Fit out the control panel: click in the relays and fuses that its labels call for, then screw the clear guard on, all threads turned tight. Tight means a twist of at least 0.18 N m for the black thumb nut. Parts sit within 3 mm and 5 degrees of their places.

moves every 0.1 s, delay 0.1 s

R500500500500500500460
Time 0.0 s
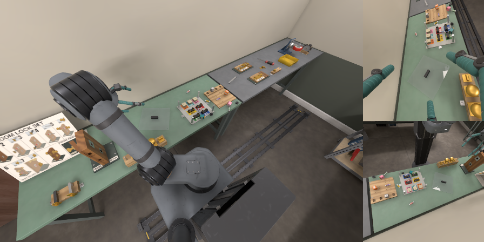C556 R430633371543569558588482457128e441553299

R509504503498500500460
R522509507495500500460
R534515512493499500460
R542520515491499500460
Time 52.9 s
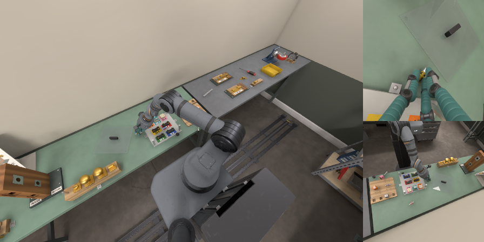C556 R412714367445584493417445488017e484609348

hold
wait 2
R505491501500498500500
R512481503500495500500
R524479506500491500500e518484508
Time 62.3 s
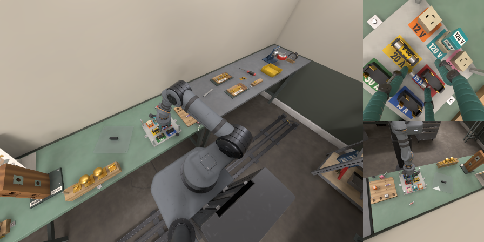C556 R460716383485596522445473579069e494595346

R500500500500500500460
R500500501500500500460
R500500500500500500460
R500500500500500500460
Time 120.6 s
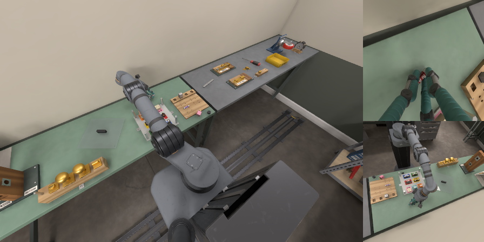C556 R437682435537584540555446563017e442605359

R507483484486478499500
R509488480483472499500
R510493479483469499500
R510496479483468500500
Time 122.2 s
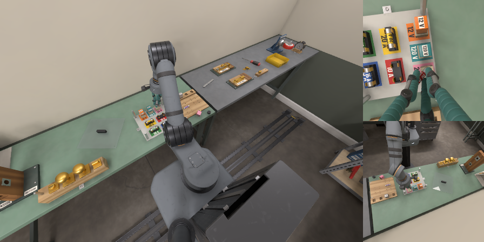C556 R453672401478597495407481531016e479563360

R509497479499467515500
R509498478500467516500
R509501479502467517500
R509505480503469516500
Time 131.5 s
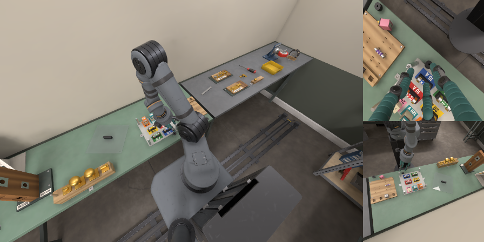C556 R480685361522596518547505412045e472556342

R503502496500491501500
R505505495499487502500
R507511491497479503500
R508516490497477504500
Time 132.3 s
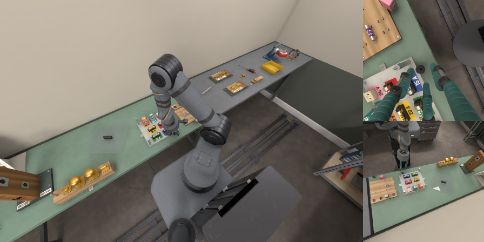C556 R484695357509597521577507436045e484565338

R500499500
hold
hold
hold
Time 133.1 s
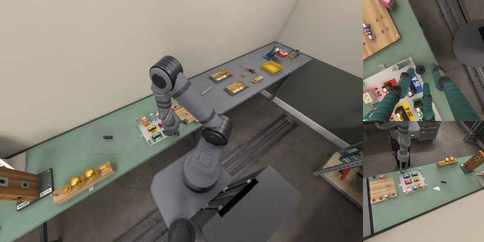C556 R484696358509597521577507436045e484566338

hold
R501510501
R502520503500501500500
R503522504
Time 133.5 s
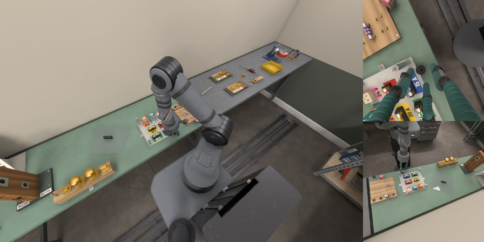C556 R484698358509597521577507437045e484568339

R502519504
R501515503
R500510502
R500506501
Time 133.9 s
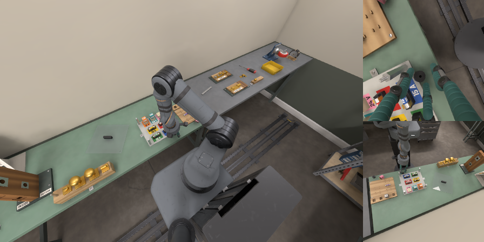C556 R485707359509597521576507436045e484576340

R500502500500500500460
R501500500500500500460
R501500501500500500460
R500500501500500500460
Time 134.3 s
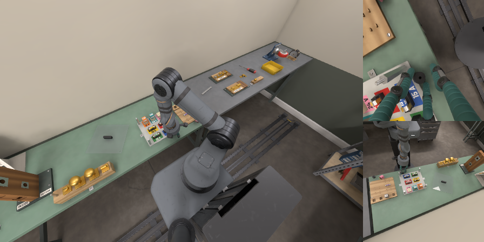C556 R485708360509597521576507436040e484578341

R500500500
hold
hold
hold
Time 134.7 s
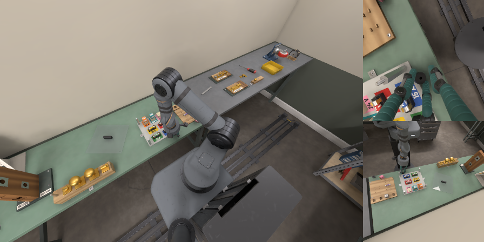C556 R485708360509597521576507436033e484578341

hold
hold
hold
R500500499
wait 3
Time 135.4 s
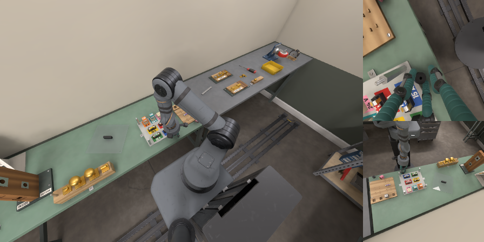C556 R485708360509597521576507436033e484578340

R501498500
R501495500
R500492500
R499491500
R499494500
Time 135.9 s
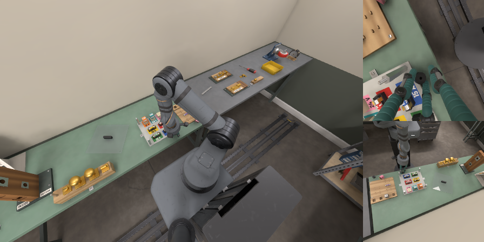C556 R486706360509597521576507436033e485576340

hold
hold
hold
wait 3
R494489501504503500500
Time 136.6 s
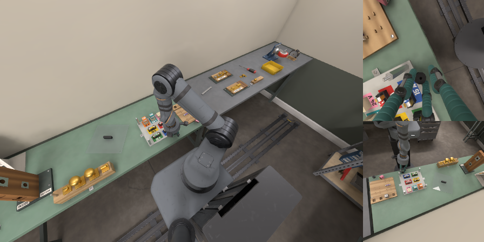C556 R485705360509597521576507436033e484574340

R486478503508506500500
R477476504512511499500
R469481506516516497500
R465489506516519495500
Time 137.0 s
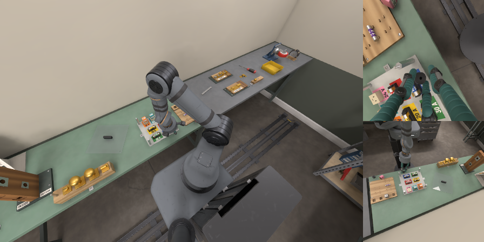C556 R479697361511595530570514430033e478569335

R464495505514521494500
R464497504510522493500
R464498502506523493500
R465500501502522494500
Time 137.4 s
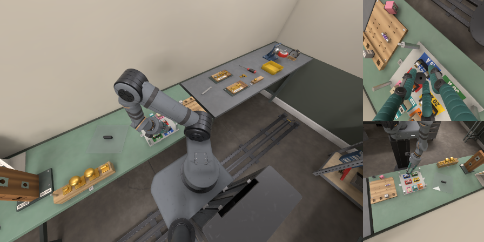C556 R465694363531586541547524415033e453573330

R467500500498521496500
R469500500494520498500
R471500501492519500500
R472501501490517502500
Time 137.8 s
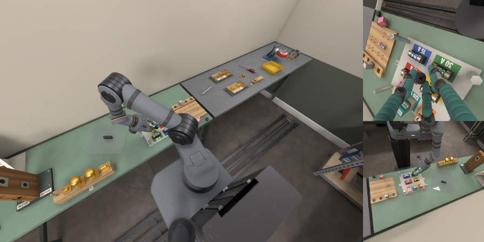C556 R450693363549584525518518403033e438579335

R473501500489515504500
R475501500488514506500
R476500501488513507500
R476500501488511509500
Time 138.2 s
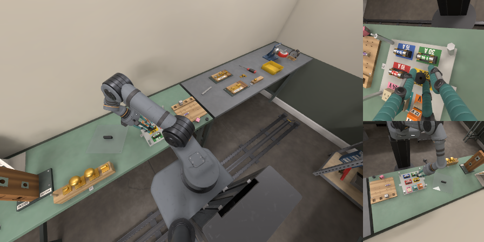C556 R438694363548588498493501400033e436585344

R477501500488510510500
R478500501489510511500
R479500501489509512500
R480501501489508513500
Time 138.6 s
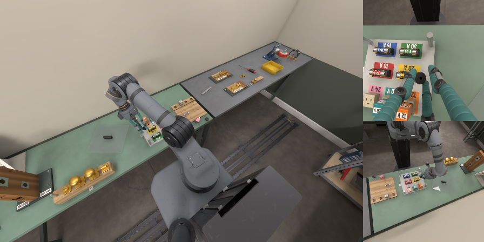C556 R428694363533591475478481404033e439591352

R480503501489508514500
R481505501490508514500
R481507501491507514500
R481511501491506515500
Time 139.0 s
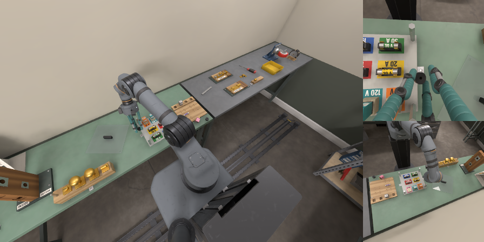C556 R419695363511590457473461412033e445596360

R483515501492506516500
R486517501494505514500
R491517502496503510500
R495511501
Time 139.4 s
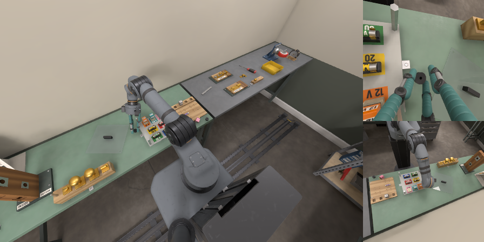C556 R411700363488583446477445420033e450604366

R499504500500501501500
hold
hold
R500500500
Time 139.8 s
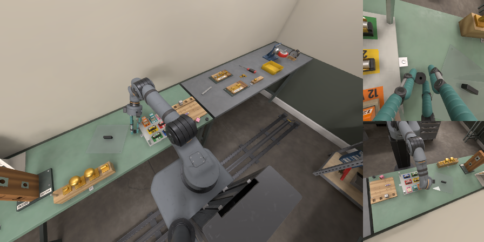C556 R410703363484582445478443421033e451607367

hold
hold
hold
hold
R500501500
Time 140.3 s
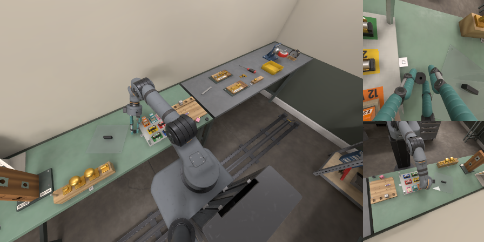C556 R410703363484582445478443421033e451607367

R500503500
R500504500
R500505500
R500505500
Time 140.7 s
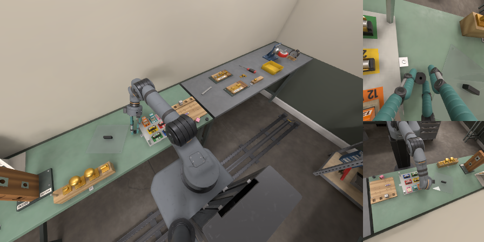C556 R410704363484582445478443421033e451608367

R500505500
R500504501
R500504501
R500505500500500501500
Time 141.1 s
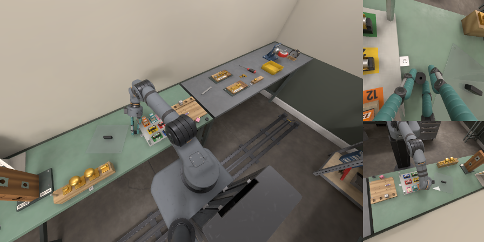C556 R410706364484582445478443421033e451610367

R500505500
R500500500
hold
hold
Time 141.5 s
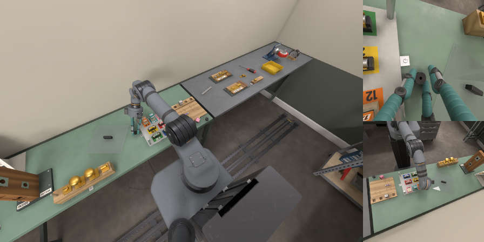C556 R409707364483582445478443421033e451611367

hold
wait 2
R500500500500500500510
R500500500500500500507
hold
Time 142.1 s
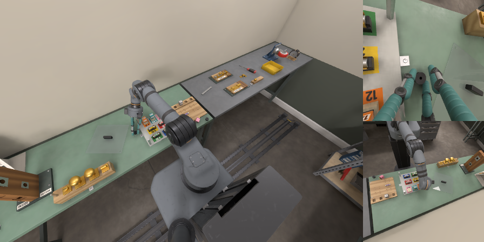C556 R410707363483582445478443421033e451611367

hold
hold
hold
R501486504
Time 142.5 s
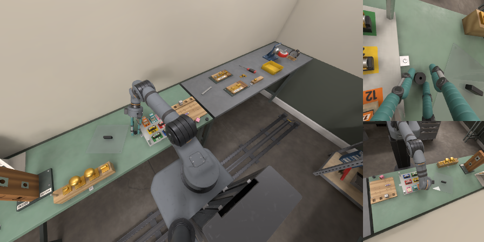C556 R410707363483582445478443421040e451611367

R504472509501501499506
R512464511502506496500
R522464509502513492500
R535469509503522487500
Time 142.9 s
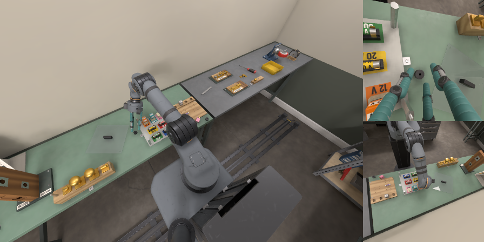C556 R413695367483584448471445422046e453601368

R544477507504529484500
R548486507505533483500
R549492507505535484500
R549495507505535485500
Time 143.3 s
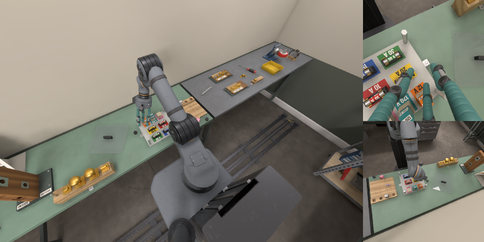C556 R432686370482591463428462442046e464577365

R549497507505535486500
R549497507505536488500
R549497507505537490500
R550497507506537491500
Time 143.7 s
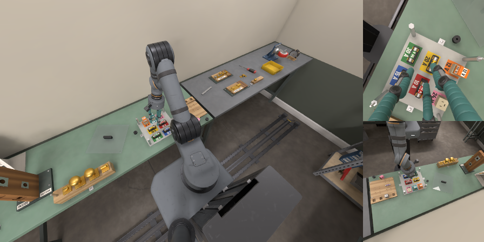C556 R454685373483596480403480488046e477564361

R549497507506537492500
R549497508506538495500
R548498508506537497500
R543498506505533498500
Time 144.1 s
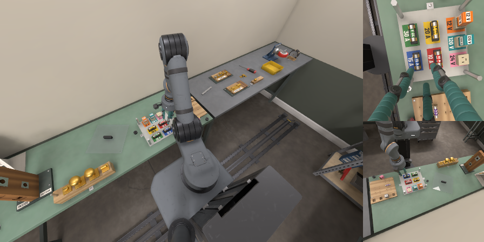C556 R475683377484599499411486543046e490556357

R537498505505529499500e516495491
R534499504504526500500e512498487
R532499503504525500500e511501485
R531499504505524501500e512501485
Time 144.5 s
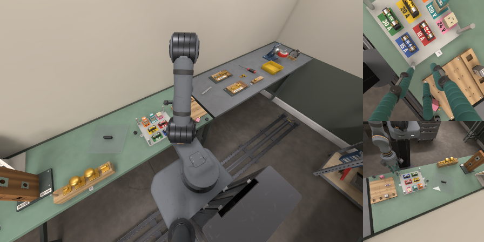C556 R492682379486598512438482576046e499553353

R532498505505524502500e513502485
R537498506506528504500e516504481
R542497507507532506500
R546500507507535507500
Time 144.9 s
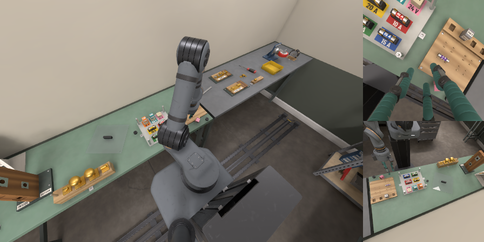C556 R508681381488596526474472592046e506554345

R549504508508536508500
R546513509508534509500
R540522510507530509500
R525526512505519506500
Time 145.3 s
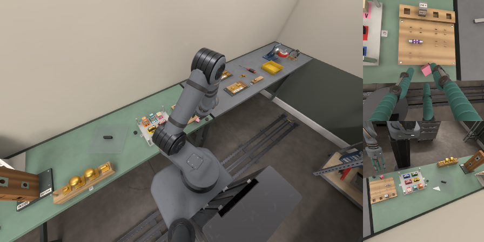C556 R528685385493591541527462588046e518560340

R510526513503508502500
R501516509501502500500
R499505504
R499500501
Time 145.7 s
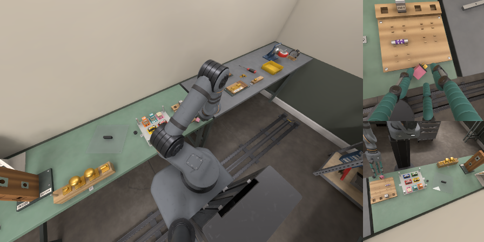C556 R533693389494589545540460583046e525571342

hold
R499501500
R499509504499500501500
R499518507498500501500
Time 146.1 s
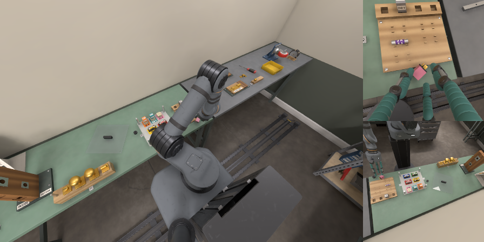C556 R532694389494589545540460583046e524571343

R499521509498500501500
R498518509
R499513507
R500509504
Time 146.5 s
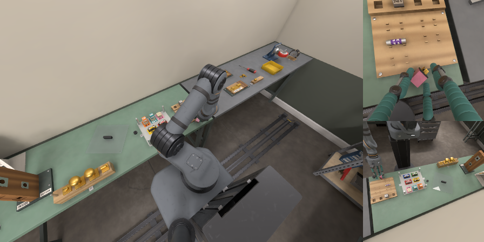C556 R532702393493590543540463584046e526579348

R500506503
R500503502500500500460
R499500501500500500460
R499499500500500500460
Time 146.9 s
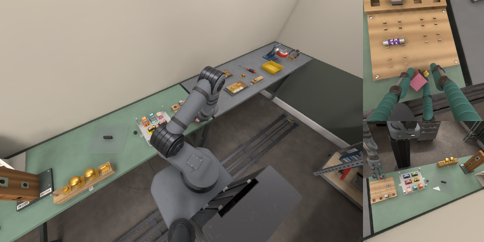C556 R532704394493590543540463584043e526582350

R499500500500500500460
R500500500
hold
hold
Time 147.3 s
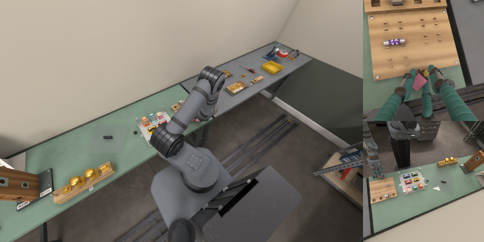C556 R532704394493590543540463584033e526581350

hold
hold
R500498500
R500495500
R500492499
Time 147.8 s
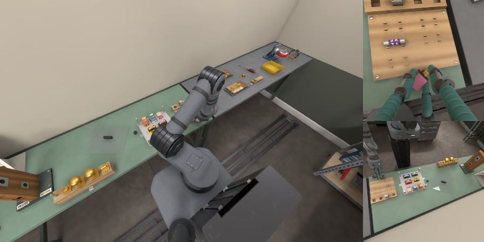C556 R532704394493590543540463584033e526581350

R500491499
R500494500
hold
hold
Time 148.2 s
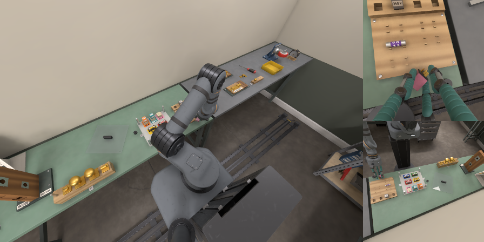C556 R532701394493590543540463584033e525578349

hold
hold
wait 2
R498495502499491498500
R495491505499480496500
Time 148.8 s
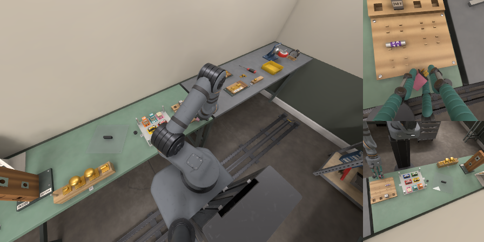C556 R532701394493590543540463584033e525578349

R493493509498470494500
R493498510498463493500
R493500511498461492500
R492499511499461492500
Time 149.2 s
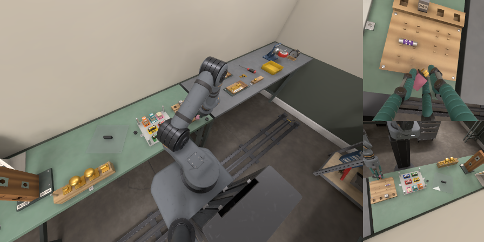C556 R529698397485592535498464593033e528575356

R492499510498460492500
R492500510498460493500
R492500510498460493500
R492501510498461493500
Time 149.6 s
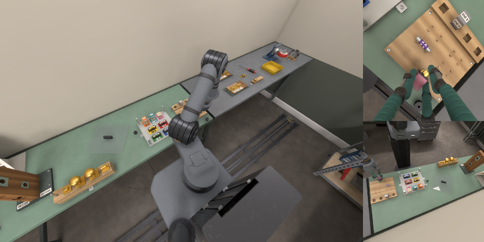C556 R526698402479596521441471576033e530573367

R493504508499468493500
R495507505499477495500
R497505503500487497500
hold
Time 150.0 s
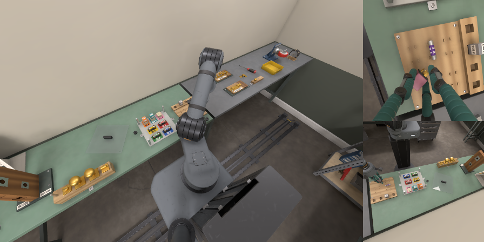C556 R523700405482598508411480540033e527575374

hold
hold
hold
hold
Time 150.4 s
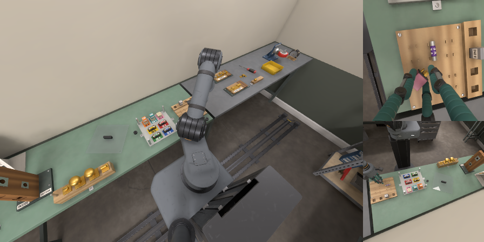C556 R523700406482598508409481536033e527575374

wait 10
R500501500
R500503500499500500500
R499505500
R499506501
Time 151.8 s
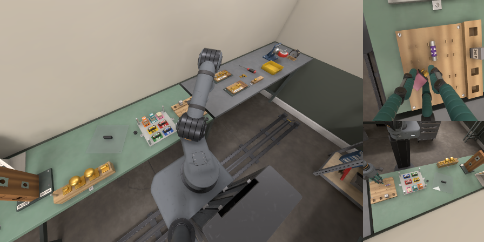C556 R523701406482598508409481536033e527576375

R499505501
R500505500499500500500
R500505500
R500505501
